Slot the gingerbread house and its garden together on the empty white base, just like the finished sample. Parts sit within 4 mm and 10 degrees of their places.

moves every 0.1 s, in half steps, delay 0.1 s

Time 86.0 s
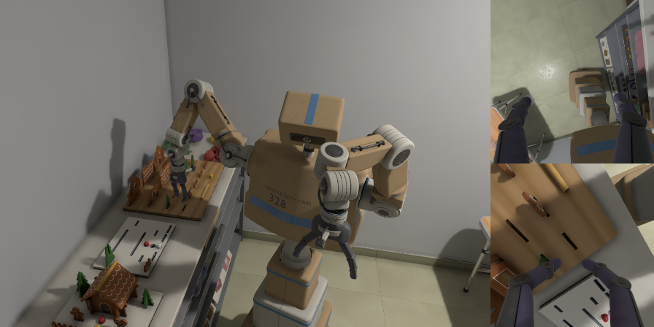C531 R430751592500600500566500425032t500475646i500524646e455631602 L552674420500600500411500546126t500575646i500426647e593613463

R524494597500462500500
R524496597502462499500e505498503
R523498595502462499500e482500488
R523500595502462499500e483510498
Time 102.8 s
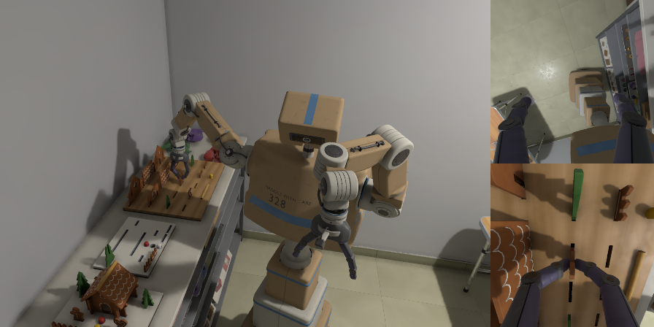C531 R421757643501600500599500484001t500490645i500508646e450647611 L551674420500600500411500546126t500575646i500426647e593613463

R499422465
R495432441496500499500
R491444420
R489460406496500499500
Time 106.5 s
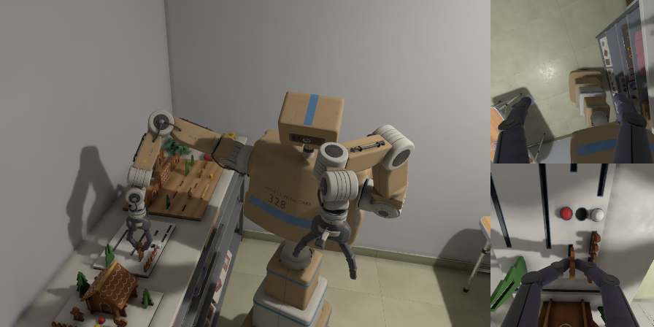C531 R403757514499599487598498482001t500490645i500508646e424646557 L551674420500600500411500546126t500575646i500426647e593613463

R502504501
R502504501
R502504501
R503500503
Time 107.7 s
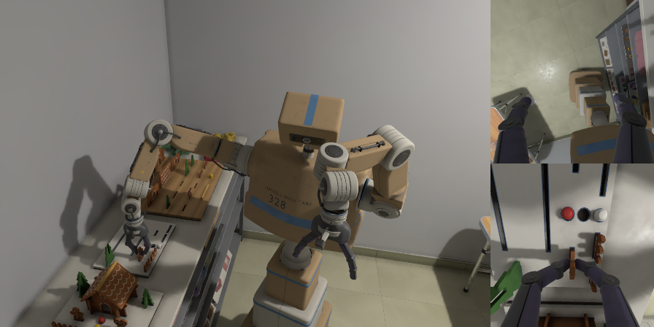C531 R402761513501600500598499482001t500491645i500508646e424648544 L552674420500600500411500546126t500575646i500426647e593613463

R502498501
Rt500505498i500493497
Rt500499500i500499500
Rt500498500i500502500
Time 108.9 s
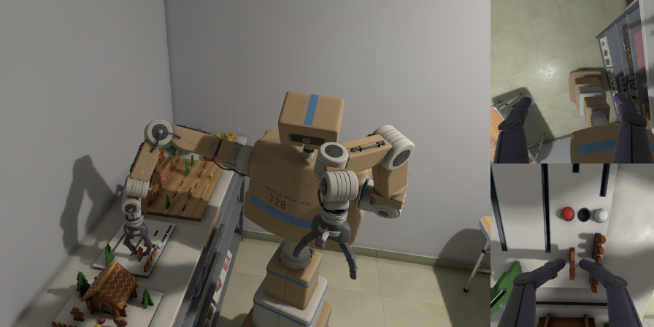C531 R402761513501600500598499482020t500481646i500518646e424648544 L552674420500600500411500546126t500575646i500426647e593613463

R502468501
R503452503
R502438506
R497434521
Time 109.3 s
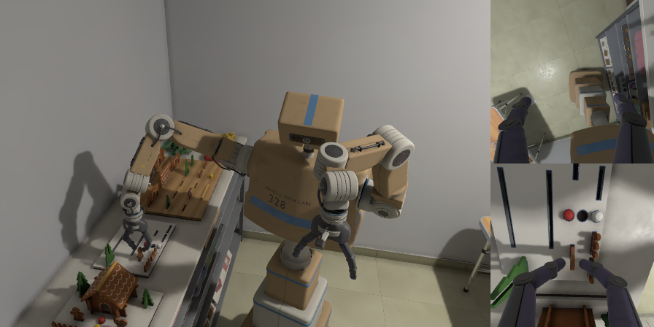C531 R402754513501600500598499482020t500481646i500518646e426644547 L551674420500600500411500546126t500575646i500426647e593613463

R490444546
R480456574
R477466591
R474472598
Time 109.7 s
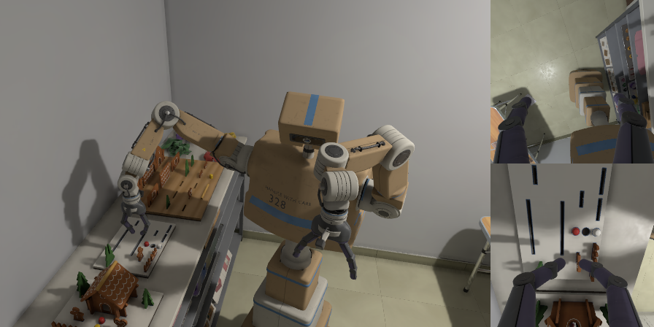C531 R398743526501600500598499482020t500481646i500518646e429637557 L552674420500600500411500546126t500575646i500426647e593613463

R473476602
R474480604502498501500e515488542
R473482602
R473482600
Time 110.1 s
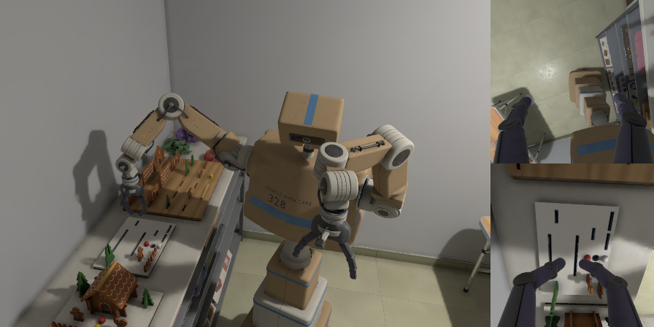C531 R392739548501600499599499483020t500481646i500518646e432634571 L552674420500600500411500546126t500575646i500426647e593613463

R472482605
R474482604
R474482604
R474482604501500502500
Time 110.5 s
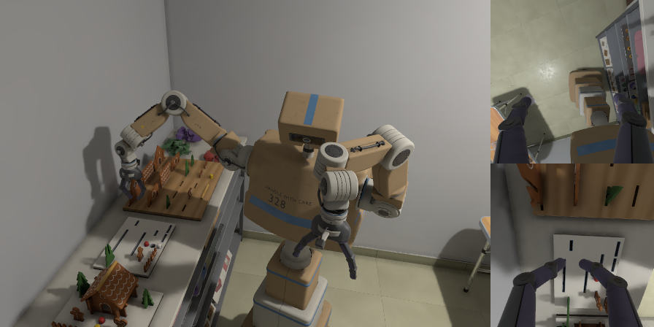C531 R385735571501600500599499483020t500481646i500518646e435634578 L551674420500600500411500546126t500575646i500426647e593613463

R474482604
R473484602
R473486602
R472488598
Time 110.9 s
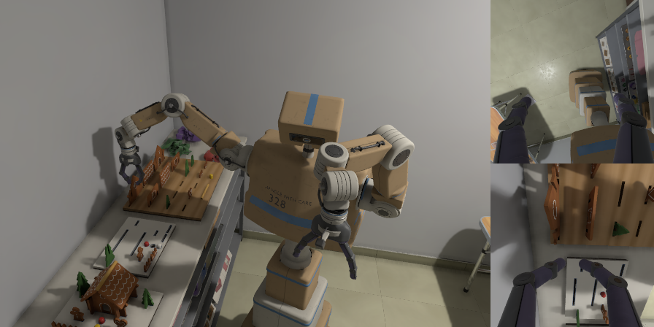C531 R378732593501600499599499483020t500481646i500518646e434638583 L552674420500600500411500546126t500575646i500426647e593613463

R477492591
R483500575
R488506549
R495506528
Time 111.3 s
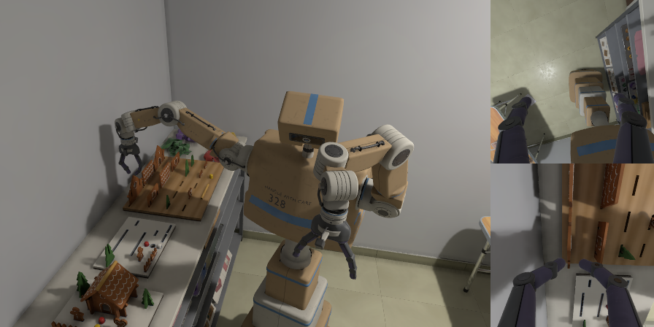C531 R373732611501600499599499483020t500481646i500518646e430648587 L551674420500600500411500546126t500575646i500426647e593613463

R501502512
hold
R504498499501500502500
hold
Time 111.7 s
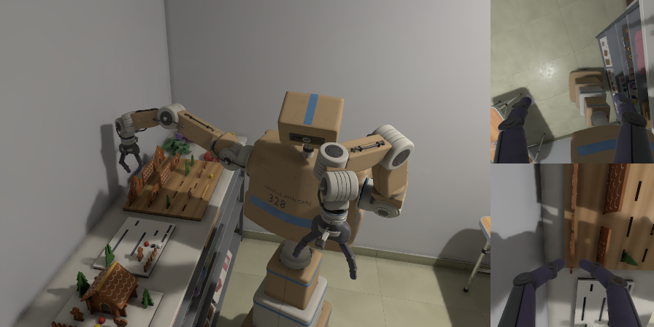C531 R372733614501600500599499483020t500481646i500518646e429651587 L552674420500600500411500546126t500575646i500426647e593613463

hold
R504510501501500502500
R504524501
R504536501
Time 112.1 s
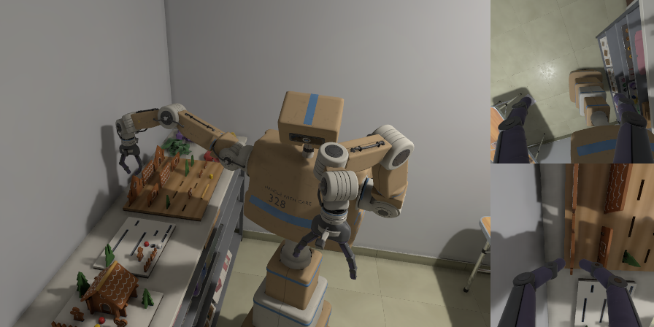C531 R372735614500600500599500484020t500481646i500518646e429651588 L552674420500600500411500546126t500575646i500426647e593613463

R502540501
R504534499
R504524499
R504510501
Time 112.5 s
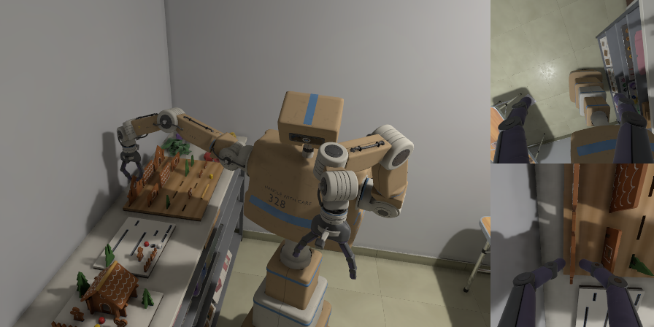C531 R372744613500600500599500483020t500481646i500518646e428656589 L551674420500600500411500546126t500575646i500426647e593613463

hold
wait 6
Rt500504500i500496500
hold
Rt500504500
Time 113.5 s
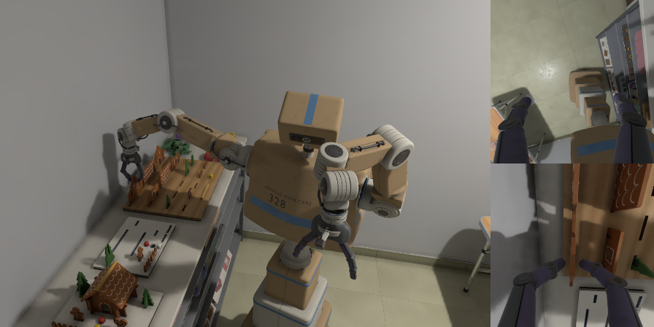C531 R372745614500600500599500483019t500482646i500518646e428657589 L552674420500600500411500546126t500575646i500426647e593613463

Rt500504500i500496500
Rt500504500i500496500
Rt500504500i500496500
Rt500504500i500496500
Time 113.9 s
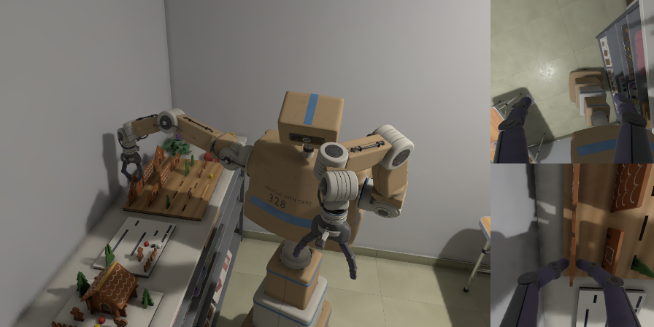C531 R372745614500600500599500483011t500486646i500514646e428657589 L552674420500600500411500546126t500575646i500426647e593613463

Rt500504500i500496500
Rt500499500i500499500
Rt500504498i500493497
Rt500508496i500486493
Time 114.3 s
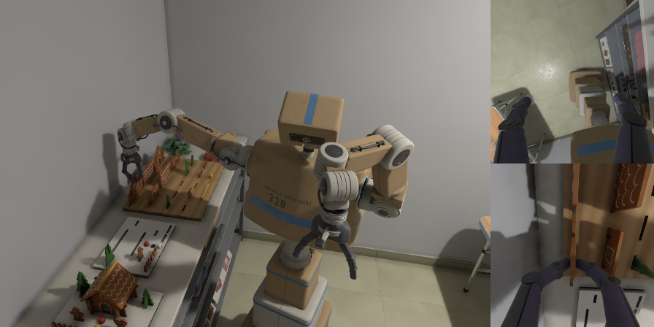C531 R372745614500600500599500483005t500489646i500511647e428657589 L552674420500600500411500546126t500575646i500426647e593613463

Rt500513494i500482491
R504486501
R504468501
R505458488
R508456467
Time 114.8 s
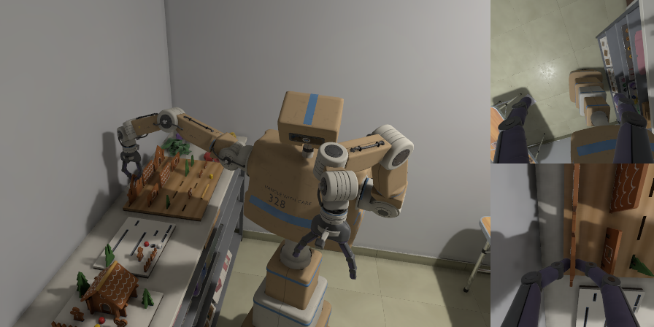C531 R372742614499600500599501483001t500491645i500509646e428655589 L551674420500600500411500546126t500575646i500426647e593613463

R510460444
R511472418498500499500
R511482402
R510488396
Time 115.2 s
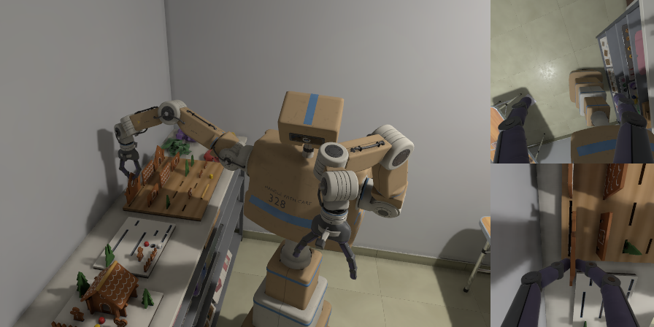C531 R373735602499600500599501483001t500491645i500509646e431645585 L552674420500600500411500546126t500575646i500426647e593613463

R511494394498500499500
R511496394
R511498394498502499500
R512498396
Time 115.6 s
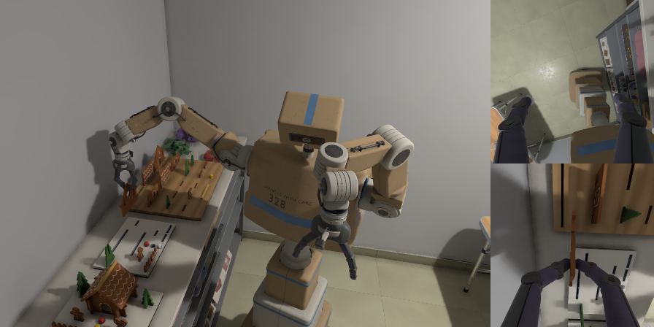C531 R375734578500600499599500483001t500491645i500509646e431639577 L551674420500600500411500546126t500575646i500426647e593613463

R512500397496500499500
R512502396496500499500
R509504402
R509506411498500499500
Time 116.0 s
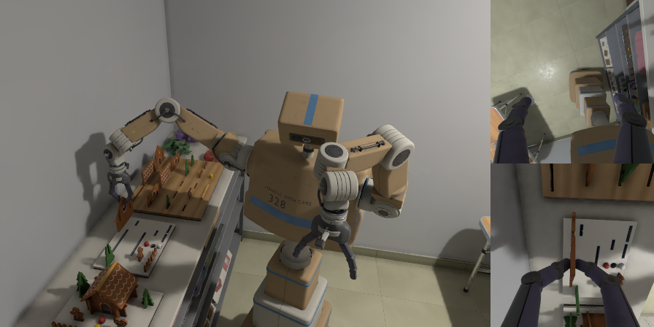C531 R377735555501600498598499483001t500491645i500509646e429638569 L552674420500600500411500546126t500575646i500426647e593613463

R508510428
R506512453
R505510474
hold
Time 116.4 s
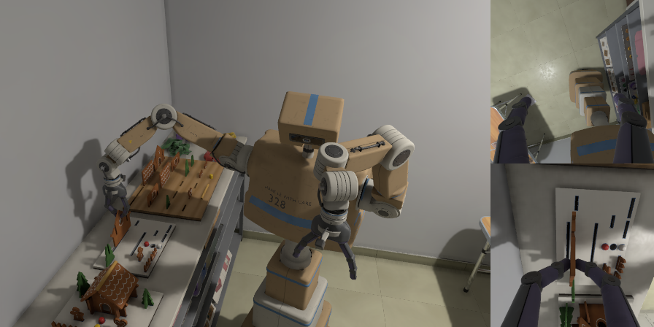C531 R378737539502600498598498483001t500491645i500509646e427640560 L551674420500600500411500546126t500575646i500426647e593613463

R504496501498500501500
hold
R502496501498500501500
hold
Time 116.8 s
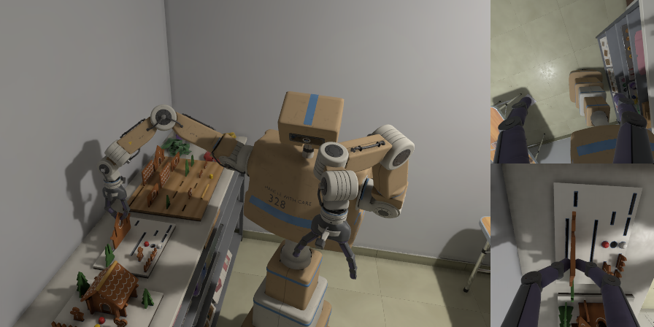C531 R378739537502600497598498482001t500491645i500509646e427641560 L552674420500600500411500546126t500575646i500426647e593613463

hold
R495500503
R487504506499500502500
R489506505
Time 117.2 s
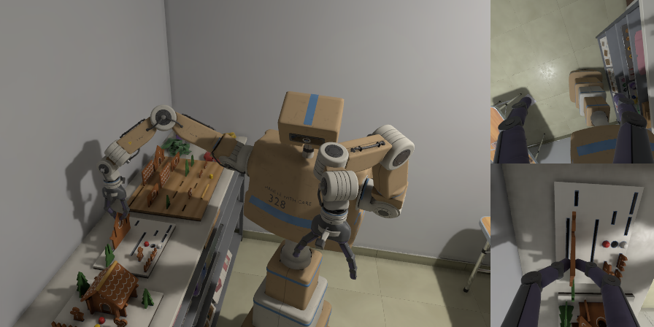C531 R377739537502600496598498483001t500491645i500509646e426642560 L552674420500600500411500546126t500575646i500426647e593613463

R493504504
R499504502
R502504501501502502500
R504504501
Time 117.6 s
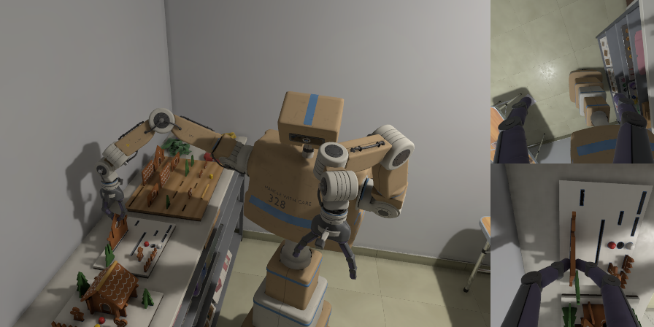C531 R375741538501600496598498483001t500491645i500509646e425644560 L551674420500600500411500546126t500575646i500426647e593613463

R504502501
R503500503
R503500505
R505502503502500499500
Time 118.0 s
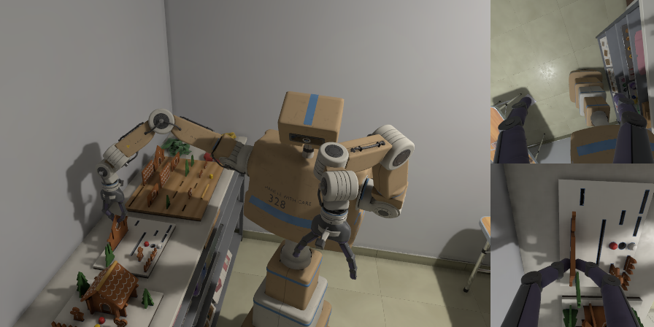C531 R375743538500600496598499482001t500491645i500509646e425644560 L552674420500600500411500546126t500575646i500426647e593613463

R503502497504500499500
R503502495
R503502495502498501500
hold
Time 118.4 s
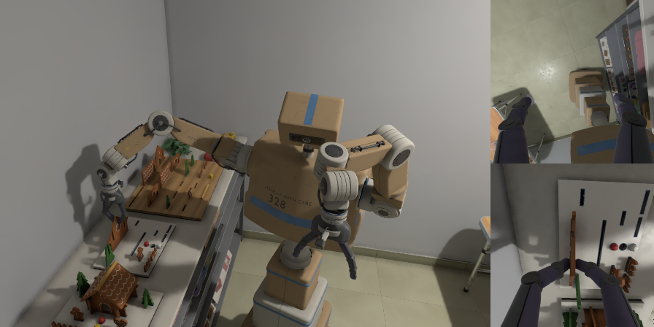C531 R375744538501600498598499482001t500491645i500509646e424645558 L552674420500600500411500546126t500575646i500426647e593613463

R502496501500500500500
hold
hold
R504496501t500508496i500487494
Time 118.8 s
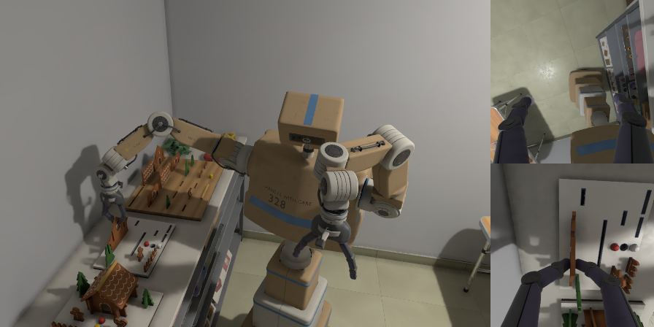C531 R375744537501600499598499482001t500491645i500509646e424646557 L552674420500600500411500546126t500575646i500426647e593613463

Rt500503499i500496499
Rt500499500i500501500
Rt500497500i500503500
Rt500495500i500505500
Rt500492500i500507500
hold
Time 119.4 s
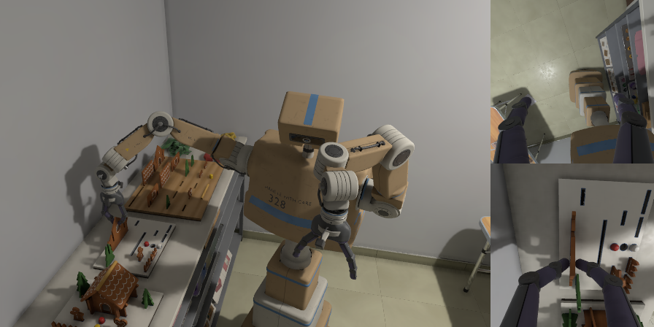C531 R375744537501600499598499482007t500488645i500512646e424646557 L552674420500600500411500546126t500575646i500426647e593613463

hold
hold
hold
R504494501
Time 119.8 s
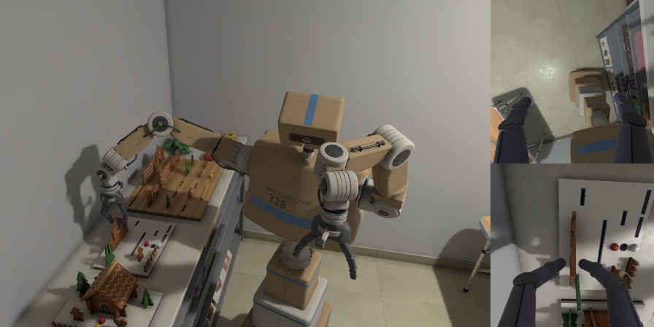C531 R375744537501600499598499482020t500481645i500518646e424646557 L552674420500600500411500546126t500575646i500426647e593613463

R504478501
R502460501
R503446503
R506438509502500499500
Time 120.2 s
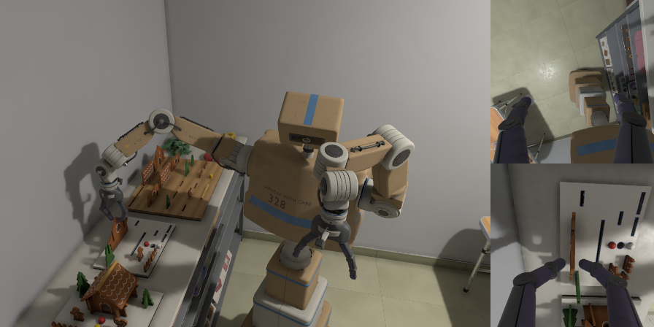C531 R375739537501600498598499482020t500481645i500518646e425643558 L551674420500600500411500546126t500575646i500426647e593613463

R516446529504500499500
R524462552506500498500
R534478572506500498500
R540488589508500498500
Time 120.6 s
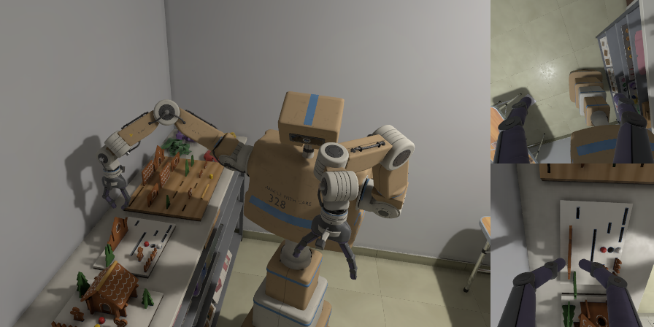C531 R378729545501600501598499482020t500481645i500518646e430636561 L552674420500600500411500546126t500575646i500426647e593613463

R543494598510500497500e525476541
R543498598510500497500e524480537
R543502598510500499500e522484538
R543506598510500499500e522488536
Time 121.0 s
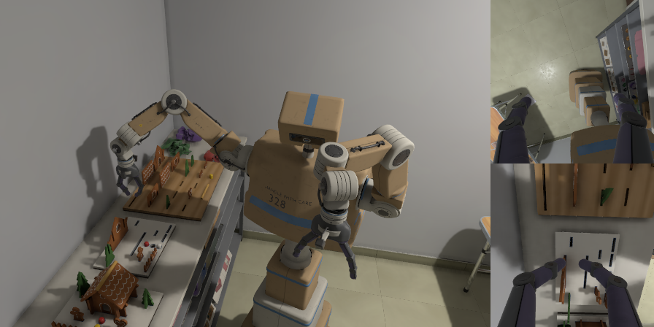C531 R385729564502600506598499482020t500481645i500518646e435631572 L552674420500600500411500546126t500575646i500426647e593613463

R542504596508498498500
R542504596508498498500
R542506596510500497500
R543506598510500499500
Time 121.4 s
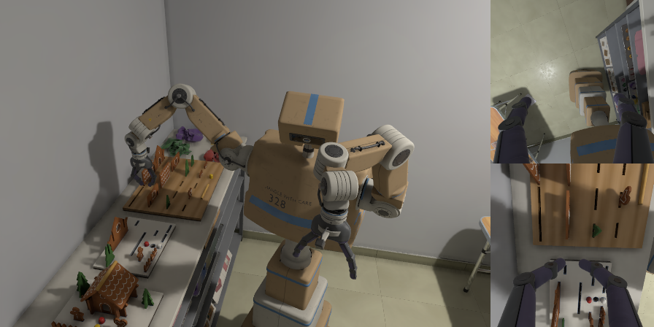C531 R395731588503599513599500483020t500481645i500518646e441628581 L552674420500600500411500546126t500575646i500426647e593613463

R542504596508500500500
R544504596508500498500
R543504598510500497500
R540504595510500499500
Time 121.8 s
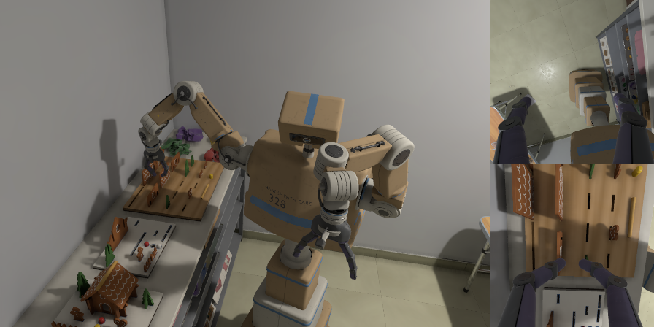C531 R404733610504598519599499483020t500481645i500518646e446627588 L552674420500600500411500546126t500575646i500426647e593613463

R541504593508500500500
R542506594508500500500
R542506596510500499500
R543506598510500497500
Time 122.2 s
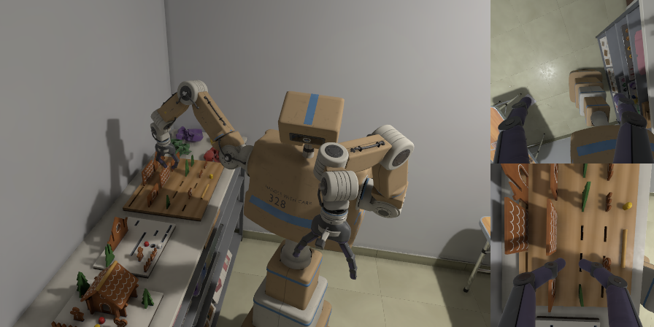C531 R412735632504597525599500483020t500481645i500518646e449629594 L552674420500600500411500546126t500575646i500426647e593613463

R542506594508498498500
R542510594508498500500
R538512587508500500500
R535514576508500500500
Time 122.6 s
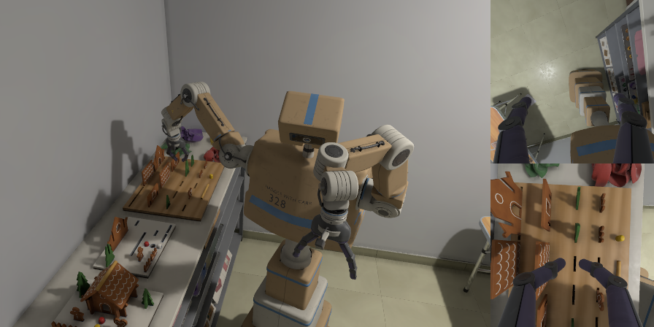C531 R420737652505595530599500483020t500481645i500518646e450633600 L552674420500600500411500546126t500575646i500426647e593613463

R525516553506500500500
R515514533504500501500
R508508516
R503500505502500499500
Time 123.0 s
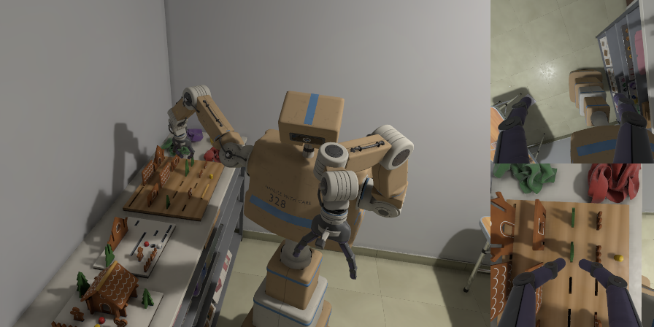C531 R425741663505594533599500484020t500481645i500518646e451638605 L552674420500600500411500546126t500575646i500426647e593613463

hold
R504498499
R504500499
R502514499
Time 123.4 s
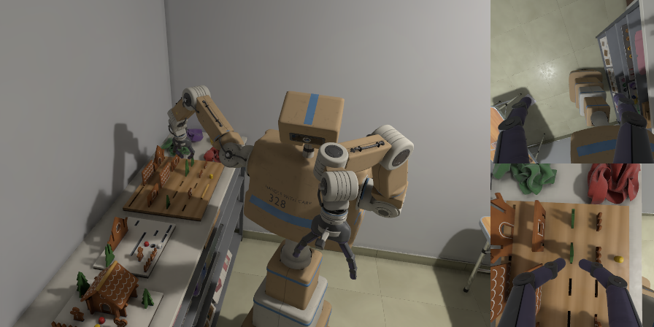C531 R425741663506594534599500484020t500481645i500518646e451639605 L552674420500600500411500546126t500575646i500426647e593613463

R501532498
R502544499501500502500
R502552499
R502554499
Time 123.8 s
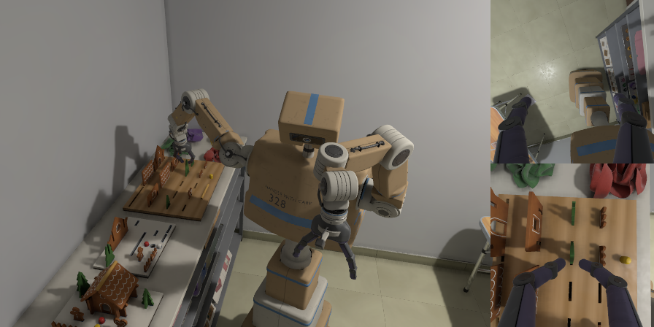C531 R425750663505594534599500483020t500481645i500518646e449643607 L552674420500600500411500546126t500575646i500426647e593613463

R502550501
R504542501
R502530499
R502516499
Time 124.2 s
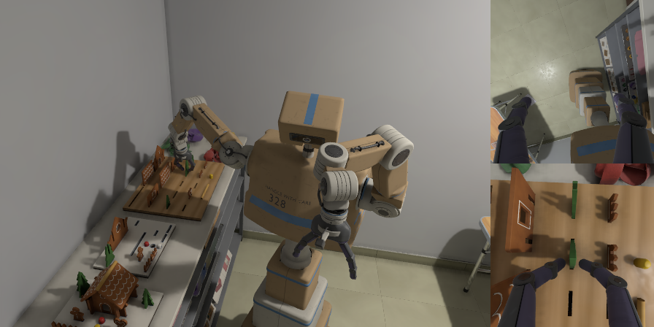C531 R424760663505594534599500483020t500481645i500518646e446651610 L552674420500600500411500546126t500575646i500426647e593613463

hold
hold
hold
Rt500504500i500496500
hold
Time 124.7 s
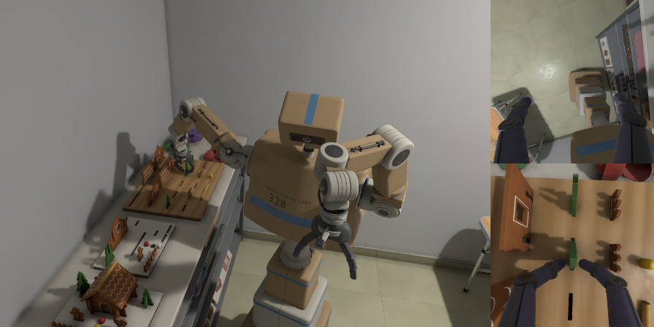C531 R424762663505594534599500483020t500481645i500518646e446653610 L552674420500600500411500546126t500575646i500426647e593613463

Rt500504501
Rt500504500i500496500
Rt500504500i500496500
Rt500505500i500496500
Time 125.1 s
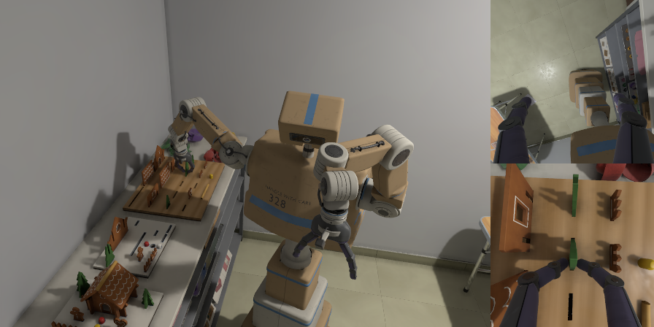C531 R424762663505594534599500483010t500487646i500513646e446653610 L552674420500600500411500546126t500575646i500426647e593613463

Rt500504500i500496500
Rt500504500i500496500
Rt500502499i500496499
Rt500506497i500489495
Rt500511494i500483491
